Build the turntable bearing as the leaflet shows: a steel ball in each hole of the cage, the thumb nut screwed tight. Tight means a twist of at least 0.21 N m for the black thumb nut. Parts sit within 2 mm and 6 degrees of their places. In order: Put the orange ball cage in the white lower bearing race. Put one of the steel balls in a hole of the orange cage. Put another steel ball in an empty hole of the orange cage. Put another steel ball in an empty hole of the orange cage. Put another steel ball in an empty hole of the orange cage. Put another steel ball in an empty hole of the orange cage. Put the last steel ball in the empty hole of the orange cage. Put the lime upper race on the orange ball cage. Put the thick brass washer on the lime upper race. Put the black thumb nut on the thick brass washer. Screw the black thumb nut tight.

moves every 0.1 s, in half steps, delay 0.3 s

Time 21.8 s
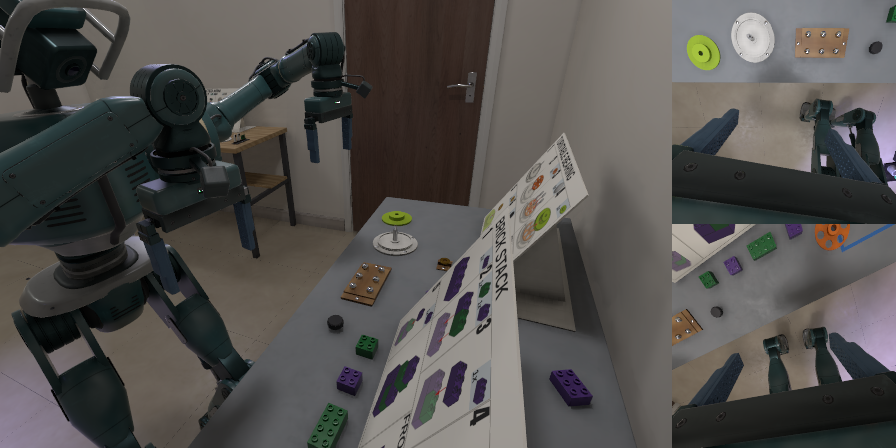C527 R458565353500600500439500421110e404537307 L499558451500600500439499421110e460519514

hold
B500501501
B501504504
B502508508
B503512512
B504515516
B505519519
B506522522
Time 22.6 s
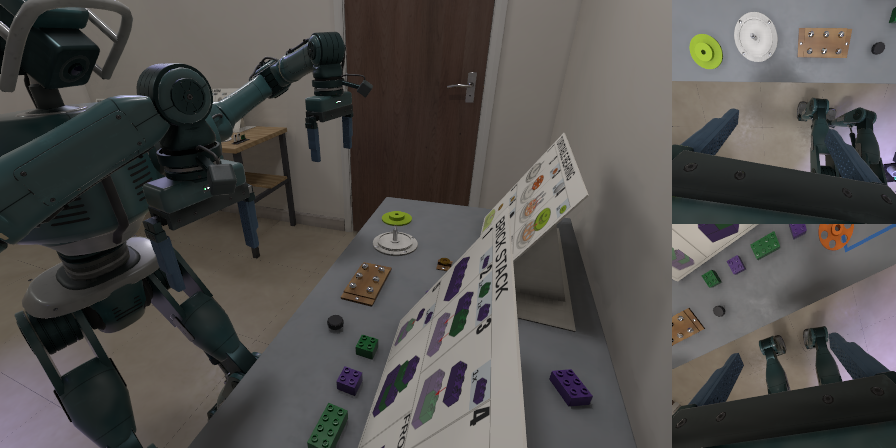C527 R461565356500600500440501420110e409537310 L500558455500600500440500420110e460519518

B506525526
B506528529
B507531531
B508533533
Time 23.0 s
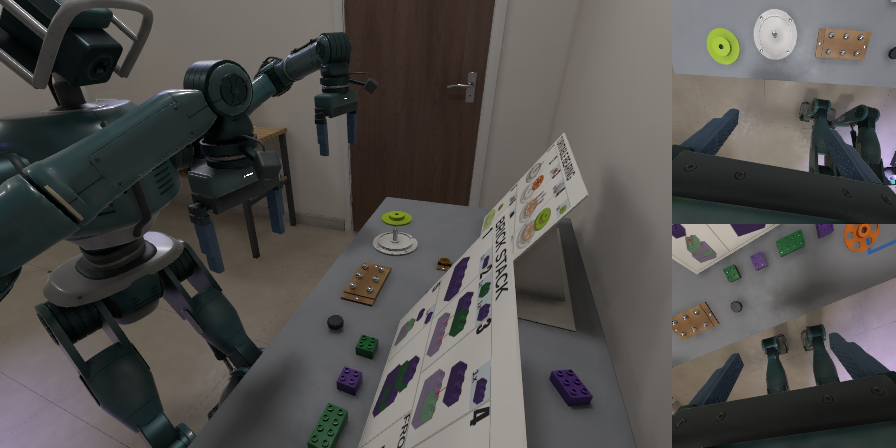C527 R472565367500600500445500416110e424537319 L504558468500600500445499416110e460519529

B508535536
B508536537
B508537537
B509538539
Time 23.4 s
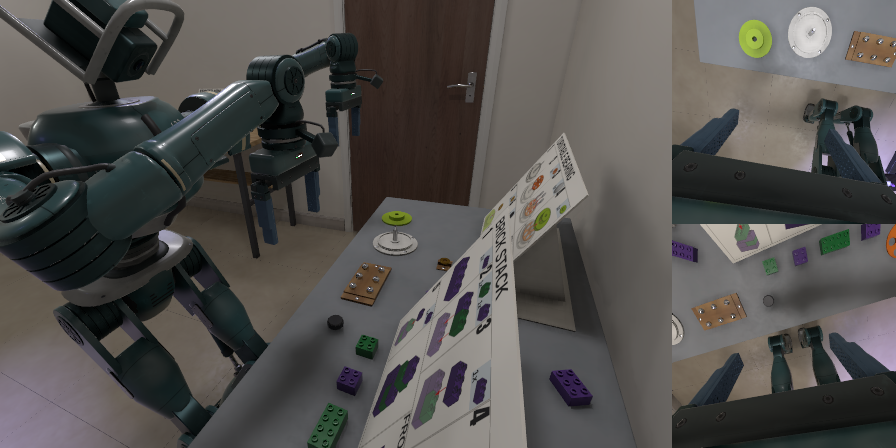C527 R487565386500600500454500411110e445537334 L509558490500600500454499411110e459519547

B509538539
B509538539
B508537538
B508537537
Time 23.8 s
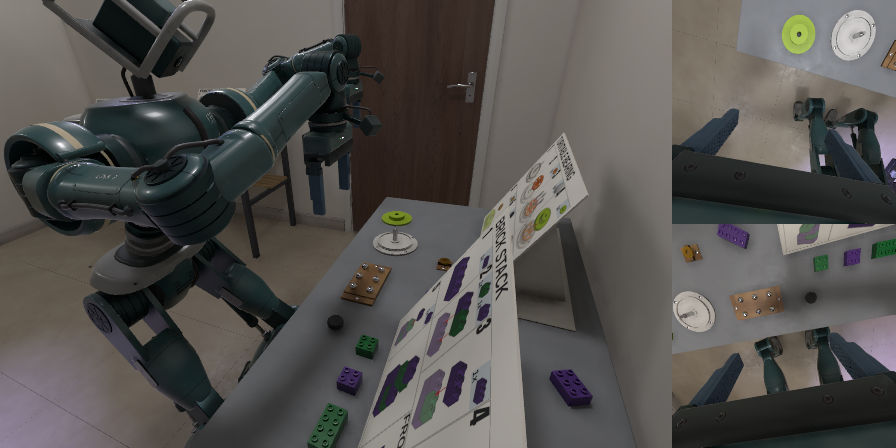C527 R503565411500600500465500406110e467537354 L512558517500600499464499407110e456519567

B508535535
B508534534
B507532533
B507529530
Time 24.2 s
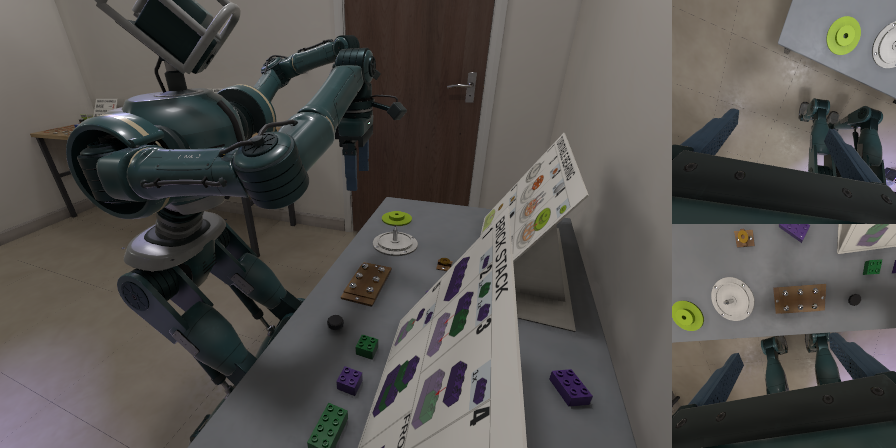C527 R515565437500600500476500403110e486537376 L512558543500600499476499403110e451519587

B506526527
B506523524
B505520521
B504517517
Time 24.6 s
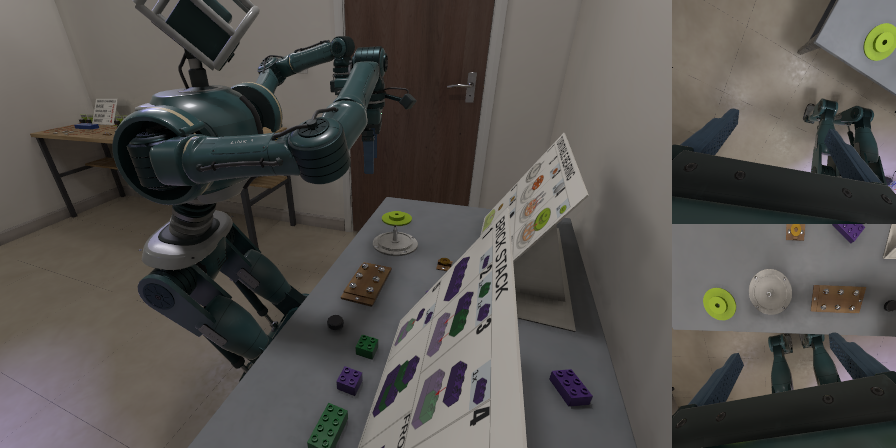C527 R523565460500600500485500401110e499537395 L510558565500600499485499401110e444519602

B503514513
B503510510
B502505506
hold
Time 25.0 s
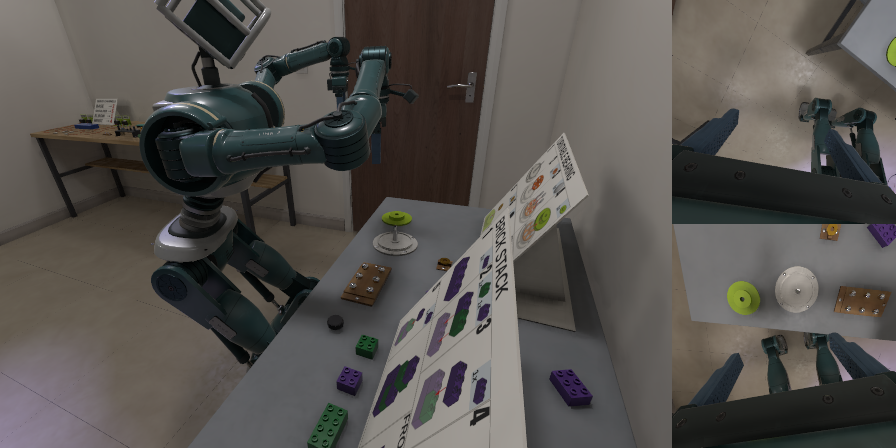C527 R526565474500600500491500400110e506537407 L507558578500600499491499400110e440519610

hold
R492506474500504500460e492488468
R483514449500510500460e481472435
R474520425500514500460e469466412
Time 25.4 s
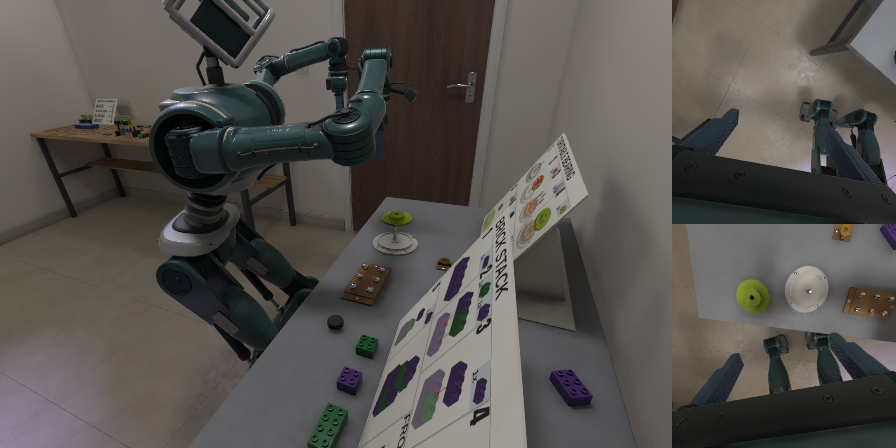C527 R527565477500600500493500400110e508537409 L507558581500600499493499400110e440519612

R469522412500516500460e455462399
R467524407500516500460e447474401
R466526404501518503460e445500406
R466526404501518503468
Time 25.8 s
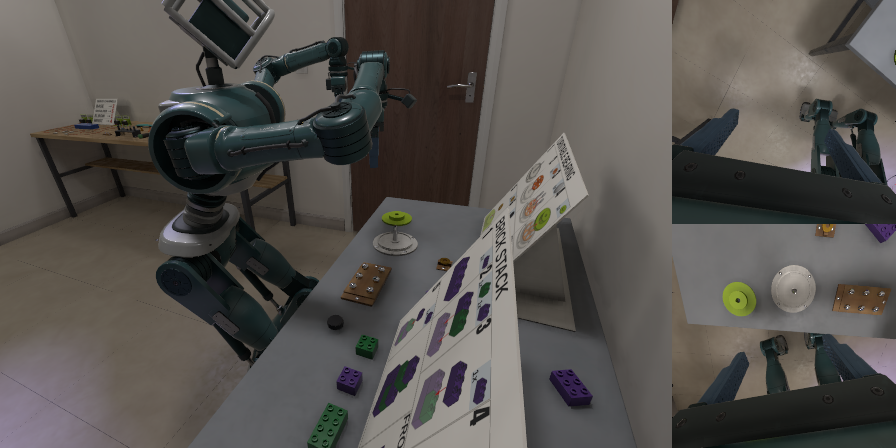C527 R523569465501600500485500401086e501530391 L507558581500600499493499400110e440519612

R466526404499518502500
R467524405498518499500
R467526405500518500500
R466526402499516502500
